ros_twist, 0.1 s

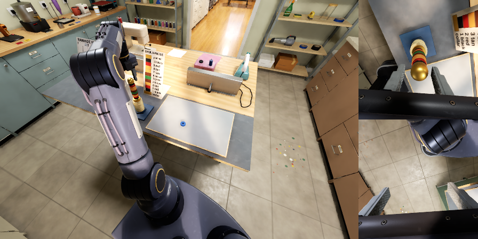R 179 -279 350, 0 0 -100, 0 100 0, 110. L 367 591 242, 0 -1 -100, 98 -17 0, 50. Camera 33 44 652, 51 36 -78, 57 -82 0

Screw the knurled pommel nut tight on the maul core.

right_twist: {linear: {x: 0.000, y: 0.000, z: 0.000}, angular: {x: 0.00, y: 0.00, z: 0.00}}
right_gripper: {position: 0.110}
left_twist: {linear: {x: 0.002, y: -0.010, z: 0.125}, angular: {x: 0.00, y: 0.00, z: 0.04}}
left_gripper: {position: 0.050}
